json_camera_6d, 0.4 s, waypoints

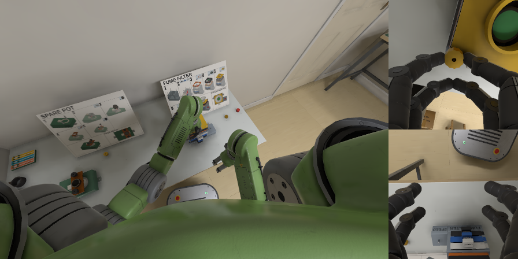R 154 157 687, 0 44 90, -91 37 -19, 79, tips 18 -48 147, 18 47 146, -18 48 147, -18 -48 147. L -14 26 775, 0 45 89, 78 -56 29, 19, tips 19 18 146, 18 -17 146, -18 -6 142, -18 6 142. Base. Camera 863, 0 -45 -89
{"right": {"position": [0.154, 0.157, 0.687], "rotation": [0.413, 0.816, -0.403, -0.911, 0.369, -0.186], "gripper": 0.079, "thumb": [0.018, -0.048, 0.147], "index": [0.018, 0.047, 0.146], "middle": [-0.018, 0.048, 0.147], "ring": [-0.018, -0.048, 0.147]}, "left": {"position": [-0.014, 0.026, 0.775], "rotation": [-0.625, -0.698, 0.351, 0.781, -0.556, 0.285], "gripper": 0.019, "thumb": [0.019, 0.018, 0.146], "index": [0.018, -0.017, 0.146], "middle": [-0.018, -0.006, 0.142], "ring": [-0.018, 0.006, 0.142]}, "base": [0.000, 0.000, 0.000]}

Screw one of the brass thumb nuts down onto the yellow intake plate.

{"right": {"position": [0.154, 0.157, 0.687], "rotation": [0.414, 0.817, -0.402, -0.910, 0.370, -0.185], "gripper": 0.080, "thumb": [0.018, -0.048, 0.147], "index": [0.018, 0.048, 0.146], "middle": [-0.018, 0.048, 0.147], "ring": [-0.018, -0.048, 0.147]}, "left": {"position": [-0.029, 0.029, 0.773], "rotation": [0.200, -0.875, 0.440, 0.980, 0.179, -0.088], "gripper": 0.004, "thumb": [0.019, 0.003, 0.141], "index": [0.018, 0.003, 0.138], "middle": [-0.018, 0.002, 0.139], "ring": [-0.018, -0.002, 0.139]}, "base": [0.000, 0.000, 0.000]}
